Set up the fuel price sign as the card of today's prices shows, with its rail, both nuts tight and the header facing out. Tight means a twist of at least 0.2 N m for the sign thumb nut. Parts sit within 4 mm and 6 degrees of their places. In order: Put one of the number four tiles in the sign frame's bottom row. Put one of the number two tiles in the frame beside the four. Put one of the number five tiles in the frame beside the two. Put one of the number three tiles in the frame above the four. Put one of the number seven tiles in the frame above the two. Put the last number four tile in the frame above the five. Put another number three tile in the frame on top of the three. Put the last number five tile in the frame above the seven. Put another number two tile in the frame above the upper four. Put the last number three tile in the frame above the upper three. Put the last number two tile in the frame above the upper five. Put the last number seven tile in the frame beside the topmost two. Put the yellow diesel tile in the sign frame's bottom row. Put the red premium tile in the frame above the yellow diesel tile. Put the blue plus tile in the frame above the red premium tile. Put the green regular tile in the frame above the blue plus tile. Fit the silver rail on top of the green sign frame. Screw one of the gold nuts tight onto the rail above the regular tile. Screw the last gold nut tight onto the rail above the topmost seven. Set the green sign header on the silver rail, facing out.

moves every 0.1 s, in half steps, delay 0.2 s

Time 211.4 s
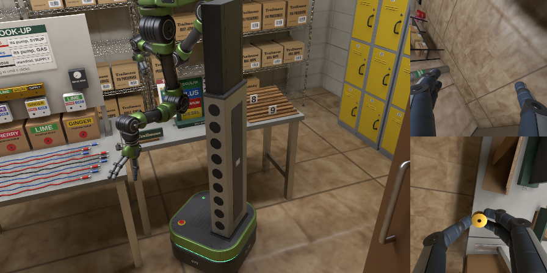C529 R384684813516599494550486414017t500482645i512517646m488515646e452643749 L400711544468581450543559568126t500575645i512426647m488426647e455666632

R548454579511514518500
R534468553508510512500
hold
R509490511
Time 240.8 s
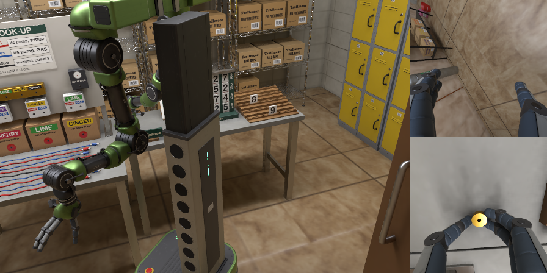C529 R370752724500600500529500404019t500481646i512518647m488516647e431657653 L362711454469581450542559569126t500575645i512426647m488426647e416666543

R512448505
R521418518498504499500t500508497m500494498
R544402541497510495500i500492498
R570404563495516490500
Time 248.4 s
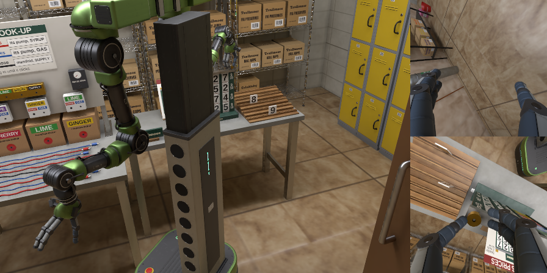C529 R531668771500600499432500427041t500468646i512526647m488526646e487641683 L363711454469581450542559569126t500575645i512426647m488426647e416666543

R470498461t500504499
R457498476t500507499
R452500501t500508499
R453500521t500508499
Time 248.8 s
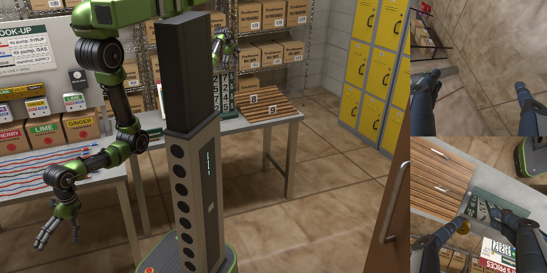C529 R529668764500600500431500427046t500464645i512528647m488528646e486645679 L363711454469581450542559569126t500575645i512426647m488426647e416666543

R465500541t500506500
R485500548t500501501
R510500540t500499501
R528498532t500496501
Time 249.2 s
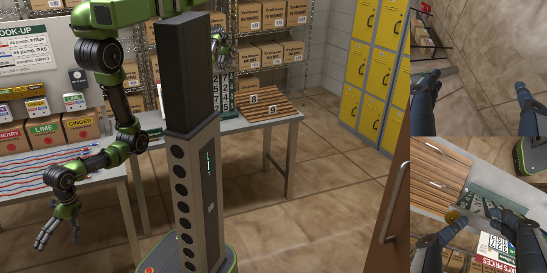C529 R522668767500600499431499427037t500474644i512528647m488528646e483646679 L363711454469581450542559569126t500575645i512426647m488426647e416666543

R541498514t500496501
R548498496t500494501
R545498475t500493501
R538500456
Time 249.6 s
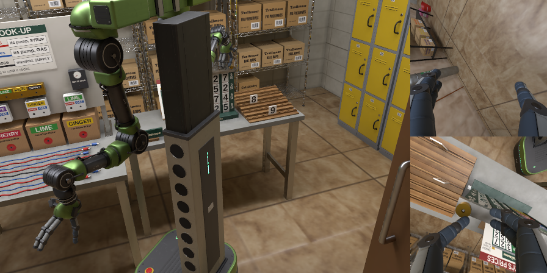C529 R525668773500600499432499427036t500475645i512528647m488528646e485641684 L362711454469581450542559569126t500575645i512426647m488426647e416666543

R514500446
R492498448t500503500
R470498461t500505500
R457498476t500506499
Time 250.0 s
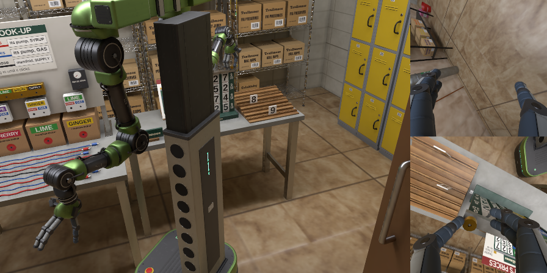C529 R531668768500600500432500427045t500465646i512528647m488528646e487643682 L363711454469581450542559569126t500575645i512426647m488426647e416666543

R453500499t500507499
R453500521t500507499
R466500539t500505499
R486500546t500501500
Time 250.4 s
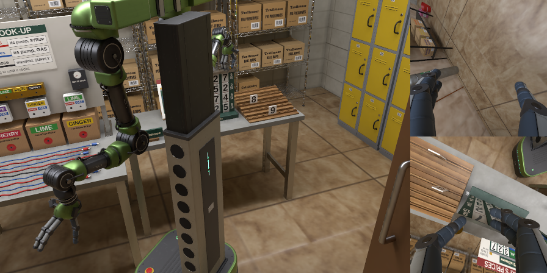C529 R525668764500600499431500428038t500473645i512528647m488528646e484646678 L363711454469581450542559569126t500575645i512426647m488426647e416666543

R510500540t500499500
R528498532t500496501
R541498514
R549498495t500494501
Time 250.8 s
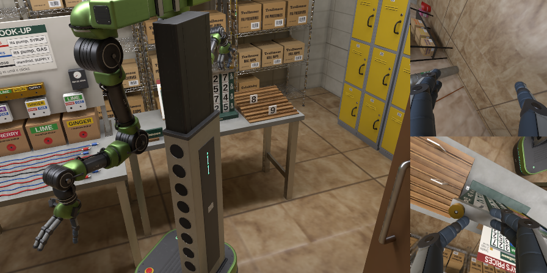C529 R523669771500600499432499427035t500475644i512528647m488528646e483643682 L362711454469581450542559569126t500575645i512426647m488426647e416666543

R545498475t500494501
R538500456t500495501
R514500446
R490498447t500503500
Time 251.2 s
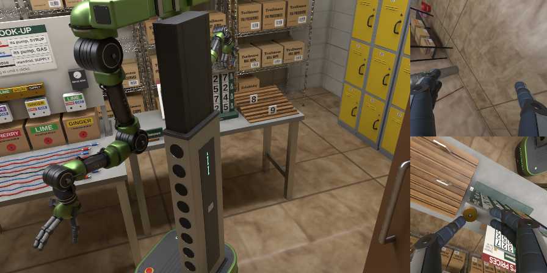C529 R529668772500600499432500427043t500467646i512528647m488528646e486641684 L362711455469581450542559569126t500575645i512426647m488426647e416666543

R469498460
R456498478t500505499
R452500501t500506499
R455500522t500507499
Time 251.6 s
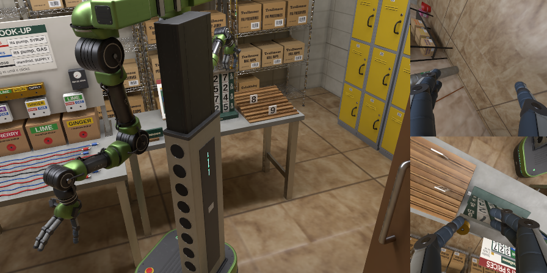C529 R529668764500600500431500427045t500466646i512528647m488528646e486645679 L363711454469581450542559569126t500575645i512426647m488426647e416666543

R466500539
R486500546t500501500
R511500539t500499500
R531498532t500497500
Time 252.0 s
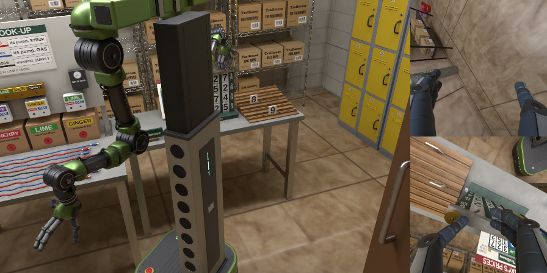C529 R522668767500600499431499427037t500474645i512528647m488528646e483646679 L363711454469581450542559569126t500575645i512426647m488426647e416666543

R542496512t500496500
R548496496t500494501
R545498475t500493501
R538500456t500495501
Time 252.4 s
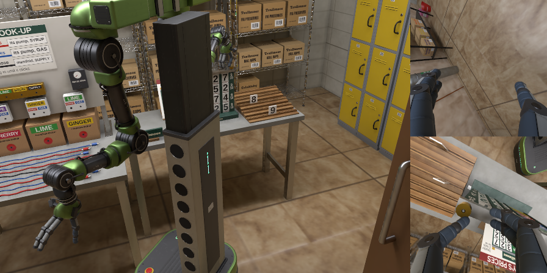C529 R525669773499600499432499427036t500475644i512528647m488528646e485641684 L362711454469581450542559569126t500575645i512426647m488426647e416666543

R514502446t500499501
R492500448t500503500
R470500461t500505500
R456498478t500505500
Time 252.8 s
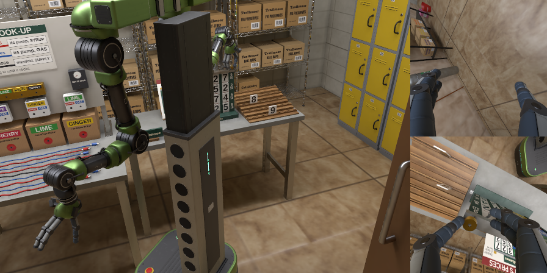C529 R531669768500600499432500427045t500465646i512528647m488528646e487643681 L363711454469581450542559569126t500575645i512426647m488426647e416666543

R452500501t500506499
R453500521t500506499
R466500539t500504499
R486498546t500501500
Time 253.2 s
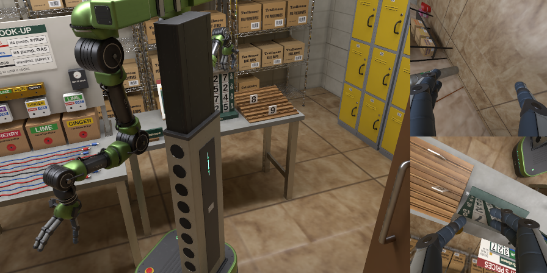C529 R526669764500600499431500428039t500471646i512528647m488528646e485647678 L363711454469581450542559569126t500575645i512426647m488426647e416666543

R512500542t500499500
R529498533t500497501
R542498512t500496501
R549496495
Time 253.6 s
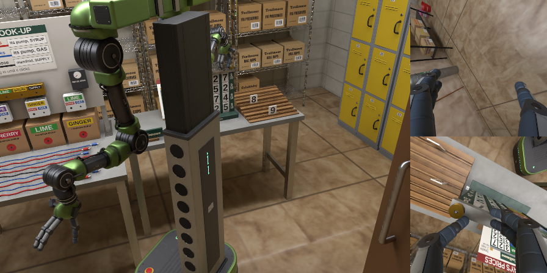C529 R523669771500600499432499427036t500475645i512528647m488528646e483643682 L362711454469581450542559569126t500575645i512426647m488426647e416666543

R543498474t500494501
R538498456
R513500448
R492498448t500503499
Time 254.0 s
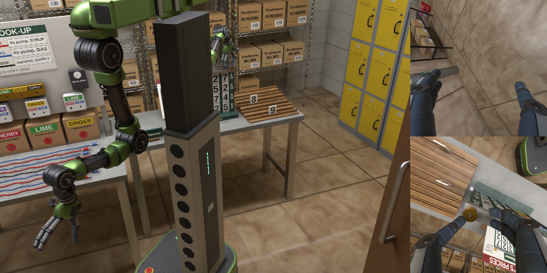C529 R530669771500600499432500427044t500466646i512528647m488528646e487642683 L362711455469581450542559569126t500575645i512426647m488426647e416666543

R469498460t500505499
R456500475t500506499
R452500498t500507499
R453500521t500507499
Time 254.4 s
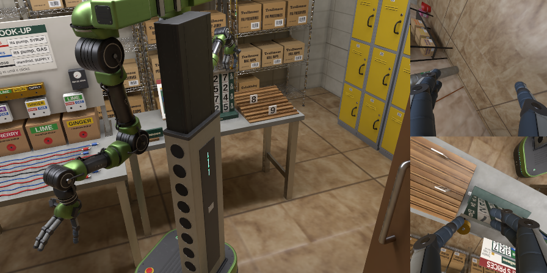C529 R529669764500600499431500428044t500466646i512528647m488528646e485646678 L363711454469581450542559569126t500575645i512426647m488426647e416666543

R465500538t500505499
R485500545t500501500
R511500539t500499500
R529498530t500497501
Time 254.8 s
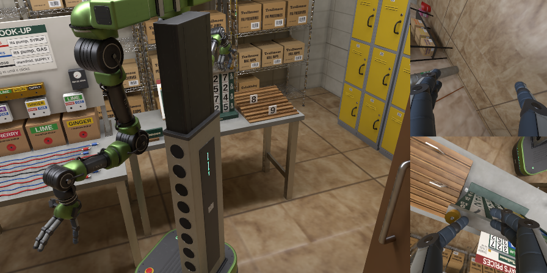C529 R522669768500600499431499427037t500474645i512528647m488528646e483646679 L363711454469581450542559569126t500575645i512426647m488426647e416666543

R542498512t500496501
R548496499
R540498490t500493501
Rt500495501
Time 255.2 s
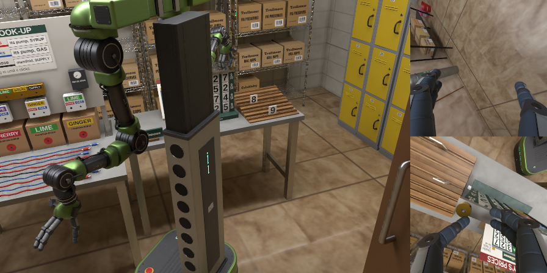C529 R525669773500600499432499427036t500475645i512528647m488528646e485641684 L362711454469581450542559569126t500575645i512426647m488426647e416666543

hold
hold
Rt500501500
Rt500502500
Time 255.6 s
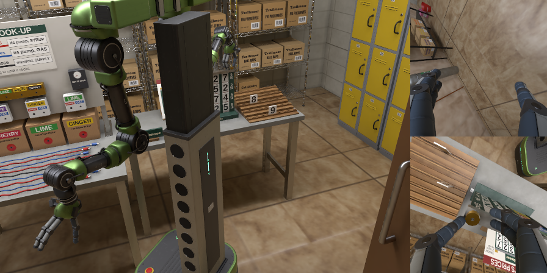C529 R530669772500600499432499427043t500468646i512528647m488528646e487641684 L363711454469581450542559569126t500575645i512426647m488426647e416666543

Rt500503500
hold
R498498499t500504499
Rt500504499
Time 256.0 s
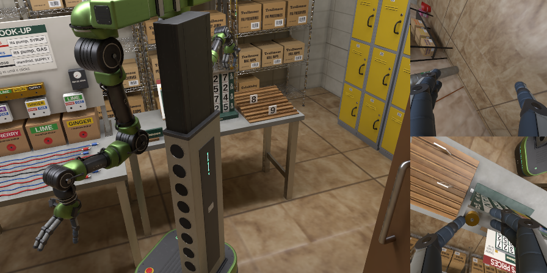C529 R530669772500600499431499427043t500468646i512528647m488528646e487641684 L363711454469581450542559569126t500575645i512426647m488426647e416666543

Rt500505499
hold
Rt500505499
R497498497
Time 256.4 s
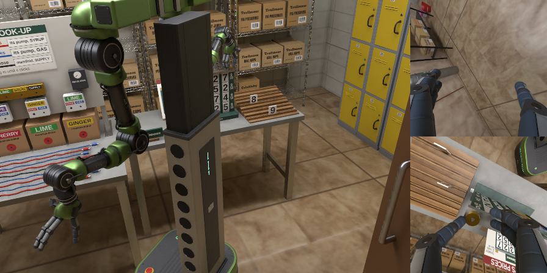C529 R530669772500600499431499427042t500469646i512528647m488528646e487641684 L363711454469581450542559569126t500575645i512426647m488426647e416666543

Rt500506499
R500496500
R503492505
R508494509t500506499
R508500512
R508508509t500500499i500495500m500496500
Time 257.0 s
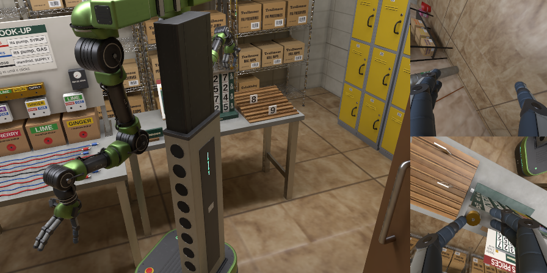C529 R530669773500600499431499427039t500471646i512528647m488528646e487640685 L363711454469581450542559569126t500575645i512426647m488426647e416666543

R506510505t500497500
R504506501i500495500m500496500
Rt500498501i500495500m500496500
Ri500495500m500496500
